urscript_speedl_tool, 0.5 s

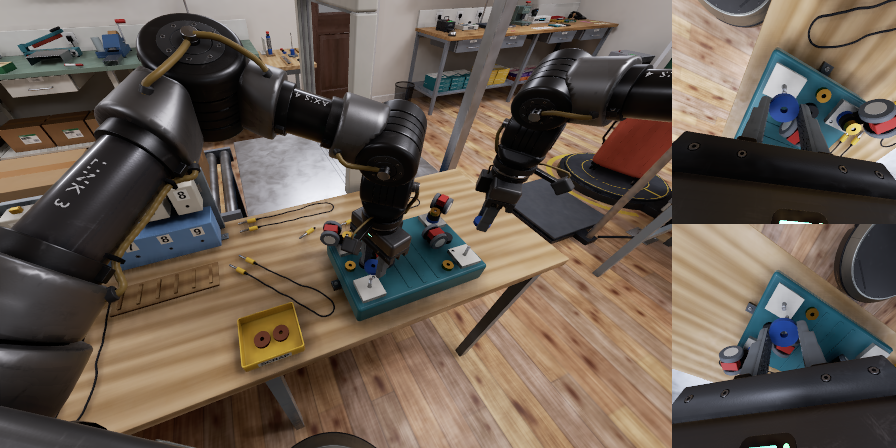R 331 406 426, 0 100 0, -43 0 -90, 33. L 78 444 331, 0 100 0, -58 0 81, 35. Base. Camera 602, 0 70 71, 100 0 0

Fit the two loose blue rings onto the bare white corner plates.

speedl(in_tool([0.000, 0.000, 0.131, 0.00, 0.00, 0.00]), a=5) # right
rq_move(254) # right
speedl(in_tool([-0.001, -0.001, 0.063, 0.00, 0.00, 0.00]), a=5) # left
rq_move(254) # left
set_base([0.000, 0.000, 0.002])
